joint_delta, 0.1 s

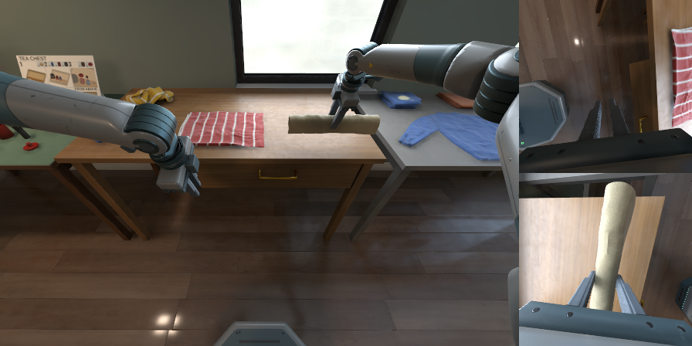R joints 106 29 -117 62 -78 64 -59, 843 -296 916, 31 0 -95, -95 0 -31, 47. L joints 113 43 -114 135 79 -73 2, 509 191 889, 28 0 -96, 96 0 28, 20. Torso joints 602. Base. Head 0 45. Camera 138 0 1329, 70 0 -71, 0 -100 0

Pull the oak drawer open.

R500500500500500500500490 L500500500499500500500500 B493496500 E500499
